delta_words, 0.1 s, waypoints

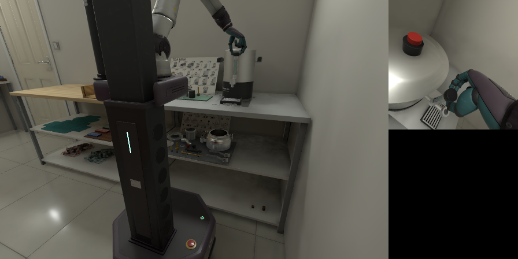R 246 -22 1147, -1 100 1, 98 1 -22, 27, tips 14 26 124, 23 68 125, 6 68 124, -10 40 63, -21 39 56. Base. Camera 1044, -1 37 93, 100 2 0

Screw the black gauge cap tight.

R up 1 tipnear 1 cw 36 close 14t503516496i499491498m500492498r500500498l501501499 B500499500
